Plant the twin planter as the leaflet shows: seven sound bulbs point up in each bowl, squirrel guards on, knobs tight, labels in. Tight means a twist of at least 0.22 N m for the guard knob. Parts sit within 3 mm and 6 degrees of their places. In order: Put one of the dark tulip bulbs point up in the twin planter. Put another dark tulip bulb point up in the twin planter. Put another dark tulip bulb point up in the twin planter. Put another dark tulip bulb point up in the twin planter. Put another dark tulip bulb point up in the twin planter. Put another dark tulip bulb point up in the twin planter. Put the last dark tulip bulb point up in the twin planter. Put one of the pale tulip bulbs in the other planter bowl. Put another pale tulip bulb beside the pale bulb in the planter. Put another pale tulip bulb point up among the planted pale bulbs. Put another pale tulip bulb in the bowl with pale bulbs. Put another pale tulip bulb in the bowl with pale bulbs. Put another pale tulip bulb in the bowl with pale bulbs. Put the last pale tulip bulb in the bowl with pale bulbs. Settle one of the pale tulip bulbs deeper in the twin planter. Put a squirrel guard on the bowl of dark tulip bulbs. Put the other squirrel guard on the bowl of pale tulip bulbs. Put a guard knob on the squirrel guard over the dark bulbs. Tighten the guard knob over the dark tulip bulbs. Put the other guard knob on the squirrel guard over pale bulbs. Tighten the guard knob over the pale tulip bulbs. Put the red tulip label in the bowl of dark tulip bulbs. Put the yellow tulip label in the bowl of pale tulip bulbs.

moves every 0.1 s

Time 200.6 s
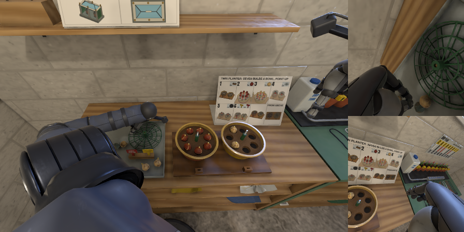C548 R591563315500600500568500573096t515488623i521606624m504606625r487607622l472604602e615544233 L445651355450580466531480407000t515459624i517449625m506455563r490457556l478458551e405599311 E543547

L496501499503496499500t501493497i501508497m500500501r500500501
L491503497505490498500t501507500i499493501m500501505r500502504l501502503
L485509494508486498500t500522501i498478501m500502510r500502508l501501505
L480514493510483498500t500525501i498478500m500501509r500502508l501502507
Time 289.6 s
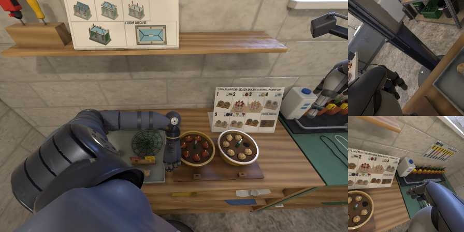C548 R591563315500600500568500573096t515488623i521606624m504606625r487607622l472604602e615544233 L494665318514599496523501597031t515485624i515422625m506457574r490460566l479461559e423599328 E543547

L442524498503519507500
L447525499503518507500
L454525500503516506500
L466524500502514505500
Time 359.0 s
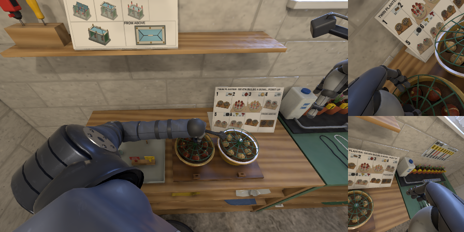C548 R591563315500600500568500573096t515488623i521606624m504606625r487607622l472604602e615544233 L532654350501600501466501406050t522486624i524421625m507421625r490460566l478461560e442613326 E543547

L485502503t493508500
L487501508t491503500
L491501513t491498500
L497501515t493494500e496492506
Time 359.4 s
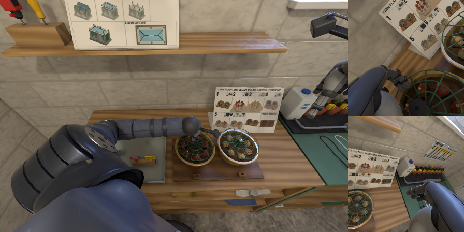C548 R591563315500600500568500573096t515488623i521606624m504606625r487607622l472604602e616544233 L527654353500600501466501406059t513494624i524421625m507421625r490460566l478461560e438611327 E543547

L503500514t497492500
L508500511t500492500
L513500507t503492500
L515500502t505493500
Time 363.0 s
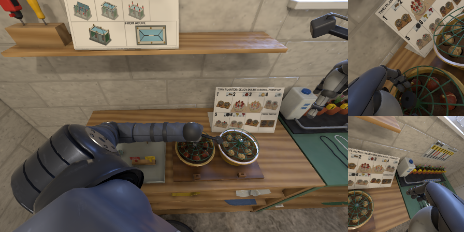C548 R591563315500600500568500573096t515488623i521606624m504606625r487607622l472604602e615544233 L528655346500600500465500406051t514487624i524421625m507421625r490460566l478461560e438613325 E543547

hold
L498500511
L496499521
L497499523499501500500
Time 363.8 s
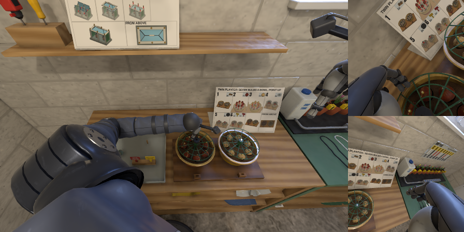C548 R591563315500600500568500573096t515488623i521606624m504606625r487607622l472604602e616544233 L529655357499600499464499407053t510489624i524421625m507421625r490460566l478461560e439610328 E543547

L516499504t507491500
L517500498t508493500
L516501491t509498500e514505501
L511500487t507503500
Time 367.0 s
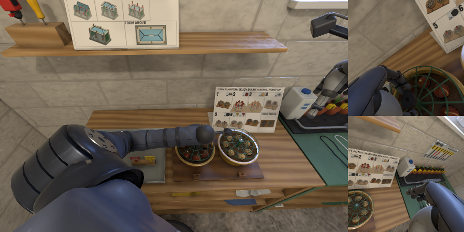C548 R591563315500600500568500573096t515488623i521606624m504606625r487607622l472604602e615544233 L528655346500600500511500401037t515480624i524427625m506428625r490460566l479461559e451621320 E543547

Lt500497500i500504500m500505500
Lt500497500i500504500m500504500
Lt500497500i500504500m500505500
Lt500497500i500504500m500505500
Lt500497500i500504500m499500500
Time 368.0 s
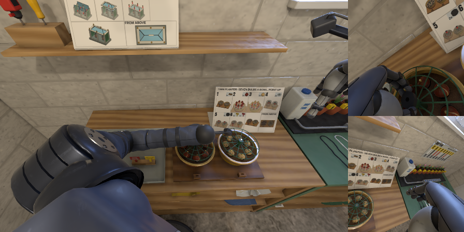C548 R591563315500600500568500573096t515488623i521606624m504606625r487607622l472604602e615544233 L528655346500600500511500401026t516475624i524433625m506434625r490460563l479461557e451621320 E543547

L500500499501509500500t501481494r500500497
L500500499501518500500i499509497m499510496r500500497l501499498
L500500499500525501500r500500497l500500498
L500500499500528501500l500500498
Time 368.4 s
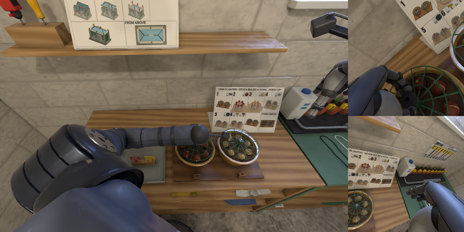C548 R591563315500600500568500573096t515488623i521606624m504606625r487607622l472604602e615544233 L528655346500600501488501401026t516474624i524433625m506434625r490460560l479460554e445617322 E543547

L500500500500531500500t501481494i498511497m500511496r500499497l500500498e471476514
L500499500499533499500t501478493i498512497m500512495l500499498
L500499500499534500500t502475491i498514496m500514494
L500500499500535500500t502473491r499499499
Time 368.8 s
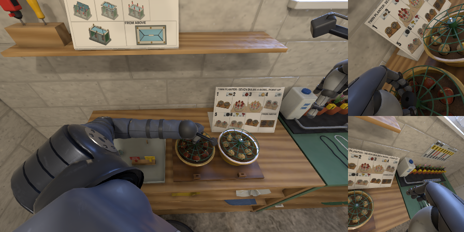C548 R591563315500600500568500573096t515488623i521606624m504606625r487607622l472604602e615544233 L528655346499600500444500417025t516474624i524433625m506434625r490459557l479459552e433607328 E543547

L500500499500535499500l500499499
L500499499499534499500r500499499
L500499499499532500500
L500500499500530500500
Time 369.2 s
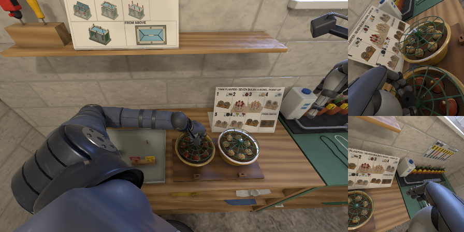C548 R591563314500600500568500573096t515488623i521606624m504606625r487607622l472604602e615544233 L528655345499600500411500455025t516473624i524433625m506434625r490458556l478458551e427596332 E543547

L500500499500526500500
L500499499500522500500
L500499499500513500500
hold
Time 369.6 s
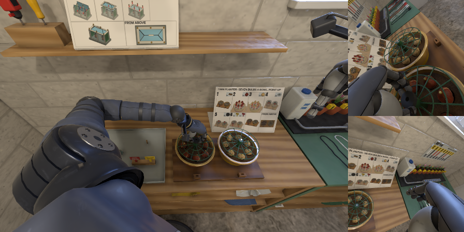C548 R591563314500600500568500573096t515488623i521606624m504606625r487607622l472604602e615544233 L528655345500600501401500484025t515473624i524433625m506434625r490458556l478458551e427591335 E543547

hold
hold
L500499499500510500500
L501499500500520500500
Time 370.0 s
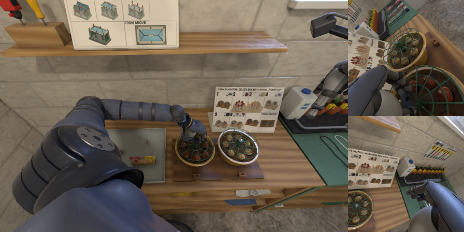C548 R591563315500600500568500573096t515488623i521606624m504606625r487607622l472604602e615544233 L528655345500600501400500490025t515473624i524433625m506434625r490458556l478458551e427590336 E543547

L501499500499527500500
L500500499500530500500
L500500499500533500500
L500500499500535500500
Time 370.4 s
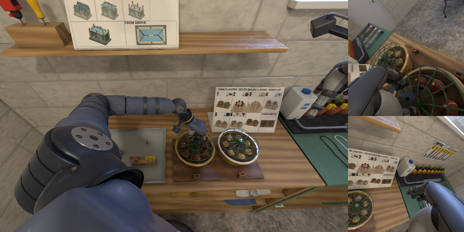C548 R591563315500600500568500573096t515488623i521606624m504606625r487607622l472604602e615544233 L529655345500600501405500532025t516474624i524433625m506435625r490458556l478458551e432590338 E543547

L500499499500536500500t501473491i498515496m500513495r499499500
L500499499500536500500
L500500499500534500500
L500500499500532500500
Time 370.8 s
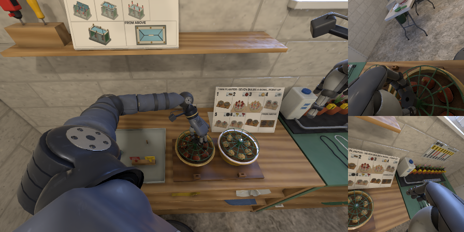C548 R591563314500600500568500573096t515488623i521606624m504606625r487607622l472604602e615544233 L528655345500600500434500575025t515474624i525434625m506435625r490457556l478458551e442593341 E543547

L500500499500528501500t502476492i497512496m500511496r500499499
L500500499500524501500t502479493i497511496m500510496
L500499500500514500500t502477492m500511496
Lt502475492i498512496
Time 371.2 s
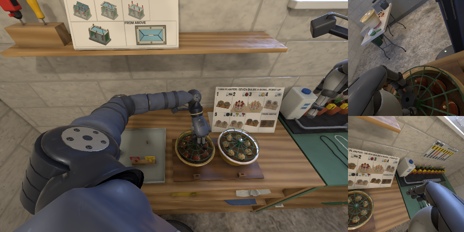C548 R591563315500600500568500573096t515488623i521606624m504606625r487607622l472604602e615544233 L528655345500600500463500593025t515474624i523434625m505435625r490457556l478458551e451594342 E543547

Lt502474491i498513496m500512495
L500499499501500500500t502473491i498514496
hold
Lt502473490
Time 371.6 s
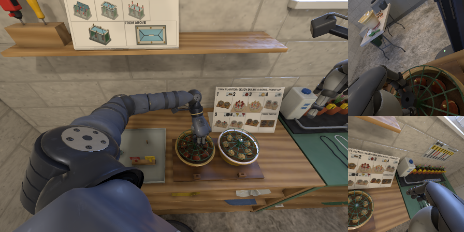C548 R591563315500600500568500573096t515488623i521606624m504606625r487607622l472604602e615544233 L529655345500600500463500593025t515474624i523434625m505435625r490457556l478458551e451594342 E543547

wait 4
L500499498
hold
hold
hold
L500499499t501486496i499507498m500506498
Lt500499500i500500501m500501500
Lt500501500i500498500m500499500
Lt500502500i500497500m500497500
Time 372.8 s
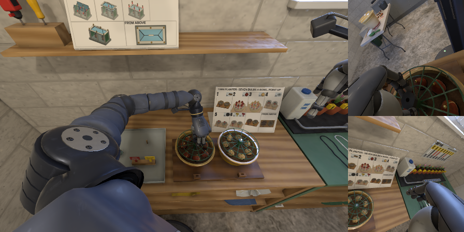C548 R591563315500600500568500573096t515488623i521606624m504606625r487607622l472604602e615544233 L529655345500600500463500593028t515477624i524433626m505434625r490457556l478458551e451594342 E543547

Lt500502500i500496500m500496500
Lt500506500i500492500m500491500r500501502l500501501
Lt500506500r500504504l501503503
Lt500504500m501494500r500501505l500501504
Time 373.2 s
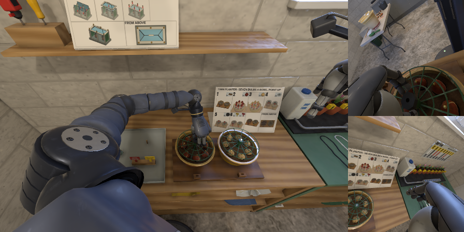C548 R591563315500600500568500573096t515488623i521606624m504606625r487607622l472604602e615544233 L529655345500600501463500593041t515482624i524425625m505426625r490458558l478460552e451594342 E543547

Lr500501503l500501503
Lr500499504l501501506
hold
L500501501r500499503
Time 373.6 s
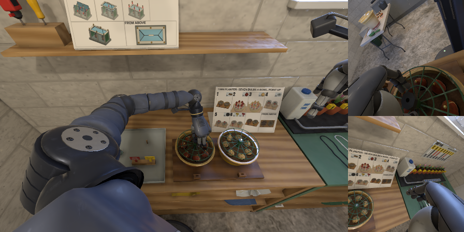C548 R591563315500600500568500573096t515488623i521606624m504606625r487607622l472604602e615544233 L529655345500600501463500593045t515483624i524424625m506424625r490459563l479461558e451594342 E543547

Lr500500502
hold
Lr500501501
Lr500501501
Lt500495500i500505500m500505500r500501501
hold
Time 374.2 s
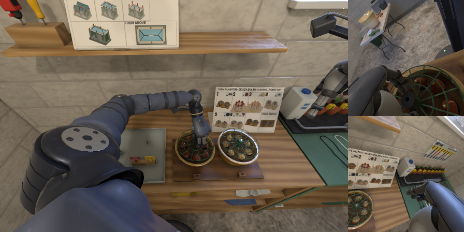C548 R591563315500600500568500573096t515488623i521606624m504606625r487607622l472604602e615544233 L529655345500600501463499593043t515482624i524425625m506425625r490460566l479461559e451594342 E543547

Li500505500m500505500
Lt500496500i500505500m500505500
Li500505500m500505500
Lt500496500i500505500m500505500
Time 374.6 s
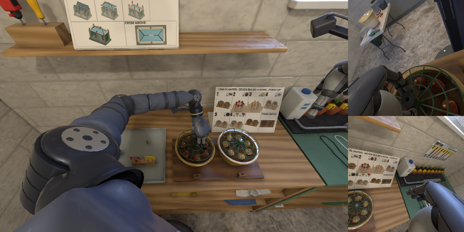C548 R591563315500600500568500573096t515488623i521606624m504606625r487607622l472604602e615544233 L529655345500600501463500593030t515477624i524432625m506432625r490460566l479461559e451594342 E543547

Lt500496500i500501500m500505500
Li500503499m500502499
Lt501484496i499508498m500507497r500500498l500499498
Lt503474492i498514496m499512495r500500497l501500497
Lt502479494i498511497m500509496r500500497l501500497
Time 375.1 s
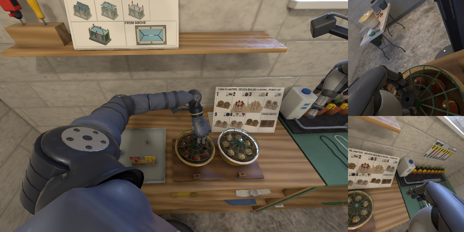C548 R591563315500600500568500573096t515488623i521606624m504606625r487607622l472604602e615544233 L529655345500600501463500593025t515474624i524433625m506435625r490460563l479461557e451594342 E543547

Lt502478493i498513496m500511496r500500497l501500497
Lr500500497
Lr500500497l500500498
L499499499500507500500t502479494r500500497l500500498e507497503
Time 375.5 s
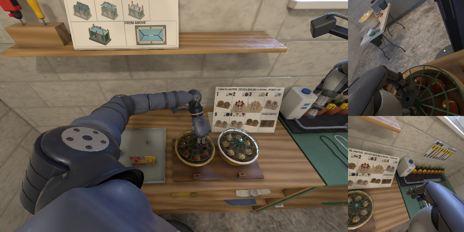C548 R591563315500600500568500573096t515488623i521606624m504606625r487607622l472604602e615544233 L529655345500600501464500593025t515474624i524434625m506435625r490460560l479461554e451594342 E543547

L500499499499518500500
L500499499499528501500t502477493r500499498l500499498
L500499499500534501500t502478494r500499498
L500499499500537500500
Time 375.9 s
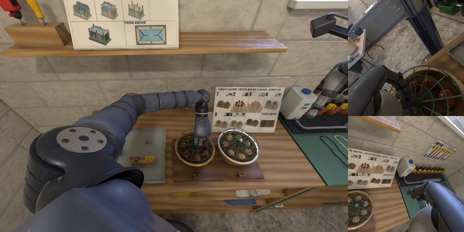C548 R591563314500600500568500573096t515488623i521606624m504606625r487607622l472604602e615544233 L528655345500600500506500600025t515474624i524434625m506435625r490459557l479460552e461594343 E543547

L499499499500537500500t502477493r500499499l500499499
L499499500500535500500t503474491i498514496m499512495
L500499500500532500500t503471490i498516496m499513495r499499499l500499499e522492502
L500499500500523500500t502478494i498512497m500509497r499499499l500499499
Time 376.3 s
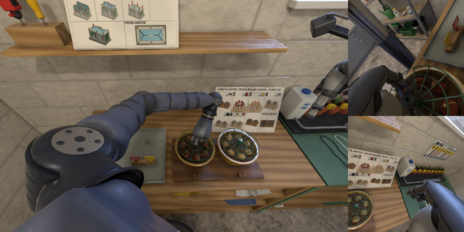C548 R591563315500600500568500573096t515488623i521606624m504606625r487607622l472604602e615544233 L528655345500600500553500585025t515474624i524434626m505435625r490458556l478459551e471592344 E543547

hold
L500499499500502501500t501478493i498513496m500510496r500499499
Lt501476492i498514495
L500500500500500500500t502473491i498516495m500512495r500499500
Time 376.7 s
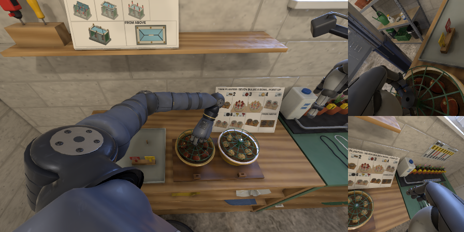C548 R591563314500600500568500573096t515488623i521606624m504606625r487607622l472604602e615544233 L528655345499600499557501582025t515474624i524434626m505435625r490457556l478458550e474591343 E543547

Lt502470489i498517494m500513494
L499499499m500514494
hold
hold
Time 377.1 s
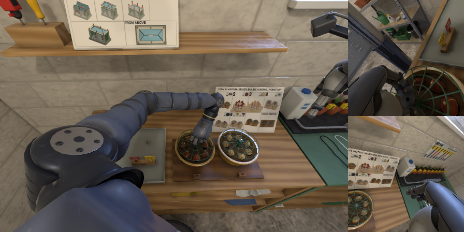C548 R591563315500600500568500573096t515488623i521606624m504606625r487607622l472604602e615544233 L528655345500600500557501582024t515474624i525434625m506436625r490457556l478458550e473591344 E543547

L500499499500511500500e507488504
L499499499500521500500e512480506
L500499499500528500500e514480505
L500499500500531500500e515481504
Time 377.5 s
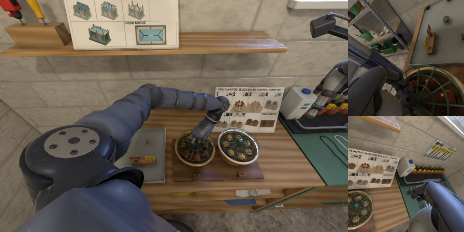C548 R591563315500600500568500573096t515488623i521606624m504606625r487607622l472604602e615544233 L528655345500600500580500560024t516474624i525434625m506436625r490457556l478458550e477585345 E543547

L500499500500533500500e513483503
L500499500500533500500e512481503
L499499500500530500500
L499499501500524500500e507487502
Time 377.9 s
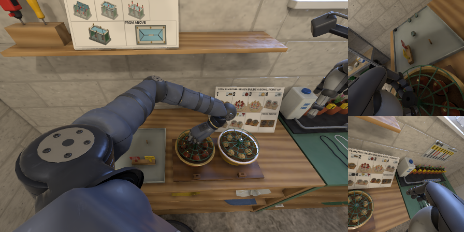C548 R591563315500600500568500573096t515488623i521606624m504606625r487607622l472604602e615544233 L528655345500600500598500519024t519474624i525434625m505436625r490457556l478458550e482578347 E543547

L500499501500514500500
Lt496470489m500512495
L500499501500501500500
hold
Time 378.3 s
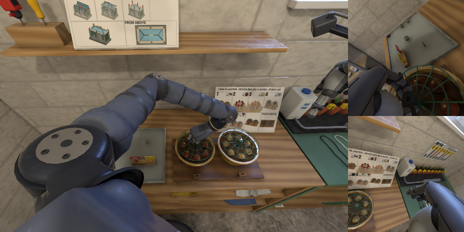C548 R591563315500600500568500573096t515488623i521606624m504606625r487607622l472604602e615544233 L528655345500600499599500511024t520474624i524434625m505436625r490457556l478458550e483576347 E543547

Lt496477492i498513496m501509496
L500499500t498492498i499504499m501503499
L500500499500498500500t500501500i500499500m500499500
L500500500500484500500t500502500i500498500m500498500
L500499501500469500500t500503500i500497500m500497500
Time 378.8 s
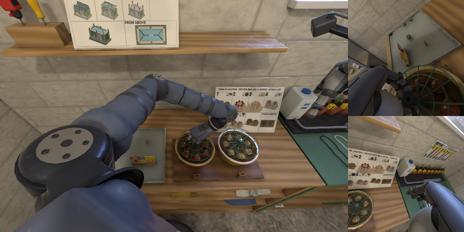C548 R591563315500600500568500573096t515488623i521606624m504606625r487607622l472604602e615544233 L528655345500600500598500520028t520476624i525432625m505434625r490457556l478458550e483577347 E543547

L500500501500458500500t500504500i500496500m500497500
L500500500500453500500t498508500i500491500m500490500r500502503l500501504e486505502
L499500500500455500500t496506500i499493500m501492500r500503504l500501503
L500500500500461500500t496503500i499496500r500501505l501502505
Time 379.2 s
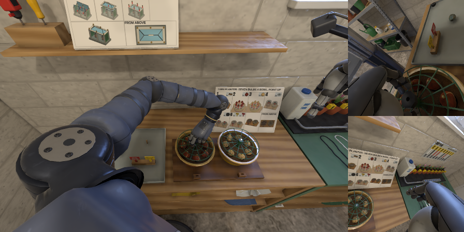C548 R591563315500600500568500573096t515488623i521606624m504606625r487607622l472604602e615544233 L528655345500600500566500575043t518483624i524424626m505425625r490459559l478459553e477579347 E543547

L500500500500476500500r500501503l500501502
Ll501502503
L500500499r500500502l501501503
Lt499500500r500500502
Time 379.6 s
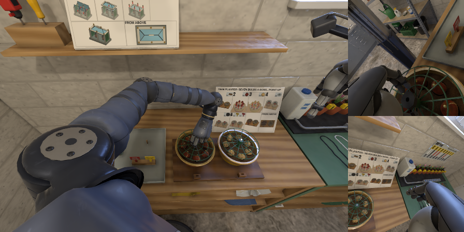C548 R591563315500600500568500573096t515488623i521606624m504606625r487607622l472604602e615544233 L528655345500600500548500588045t516483624i524423626m506424625r490460562l479461557e474580348 E543547

Lr500500502
Lr500500502l500500501
Lt500495500i500505500m500505500r500500503l500500501
Lr500500502
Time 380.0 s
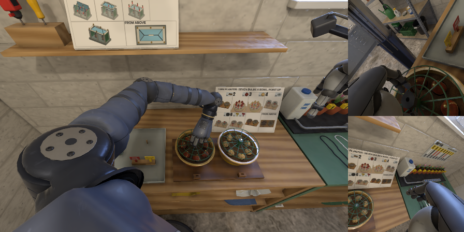C548 R591563315500600500568500573096t515488623i521606624m504606625r487607622l472604602e615544233 L528655345500600500549500587043t515482624i524425626m506425625r490460565l479461559e474580348 E543547

Lt500495500i500505500m500505500
Lt500495500i500505500m500505500
Lt500496500i500505500m500505500
Lt500496500i500506500m500505500
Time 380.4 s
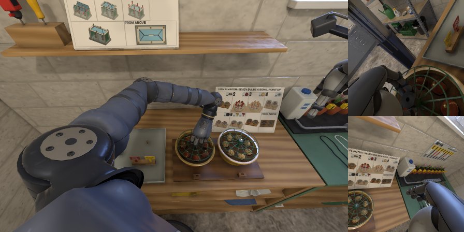C548 R591563315500600500568500573096t515488623i521606624m504606625r487607622l472604602e615544233 L528655345500600500549500587030t515477625i524432626m506432625r490460566l479461559e474580348 E543547

Lt500501500i500506500m500505500
Lt500493499i500503499m500503499
Lt501481495i499508498m500507497r500500498l500499498
Lt503469489i498512495m500512494r500500497l501500497
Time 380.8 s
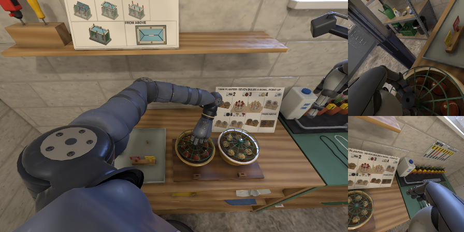C548 R591563315500600500568500573096t515488623i521606624m504606625r487607622l472604602e615544233 L528655345500600500549500587027t515476625i524434626m506434625r490460566l479461559e474580348 E543547

Lt503468488i498514495m500514494r500500497l501499497
Lt503469489i497516495m500516494r500500497l501499497
Lm499516493r500500497
Lr500500497l500500498
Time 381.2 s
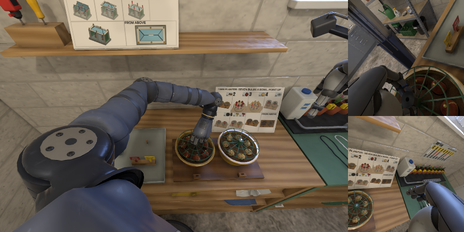C548 R591563315500600500568500573096t515488623i521606624m504606625r487607622l472604602e615544233 L528655345500600500549500587025t515474624i524435625m506434625r490460561l479460555e474580348 E543547

L500499500500506500500t503469488r500500497l500500498
L500500500500517500500
L500500500500526500500r500499497l500499498
L499499500500531500500e514494499
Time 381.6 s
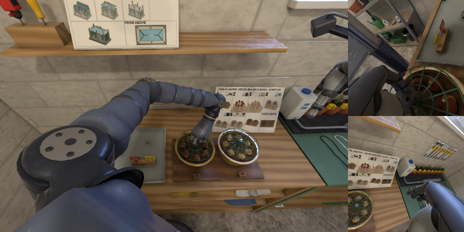C548 R591563315500600500568500573096t515488623i521606624m504606625r487607622l472604602e615544233 L528655345500600500567500575024t519473624i523434626m505435625r490460558l479460553e477580347 E543547

L499499500500532500500
L499500500500531500500t495470489m501513495r500499499l500499499
L499499501500523500500
L499499501t491470489i499517494r499499499
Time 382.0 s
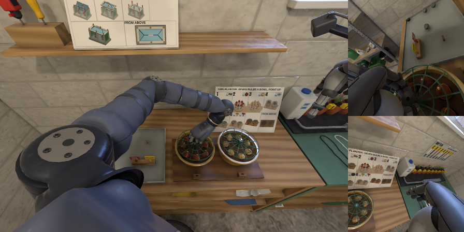C548 R591563315500600500568500573096t515488623i521606624m504606625r487607622l472604602e615544233 L528655345500600499591500541023t523473624i523434626m505437625r490458557l478458551e481578347 E543547

L499500501501503500500
Lt489470489r499499499
hold
L499500501500500500500t495485496i499508498m500506498
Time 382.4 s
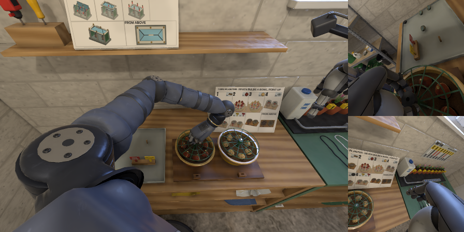C548 R591563315500600500568500573096t515488623i521606624m504606625r487607622l472604602e615544233 L528655345500600500592500539023t523473624i524435625m505437625r489457556l478458551e481578347 E543547

L500500500t501500500i499500500m500501500r500501500
L500494500t501501500i500498500m500499500
L500484500t500502500i500497500m500497500
L500477500t499503500i500496500m500496500e496486504
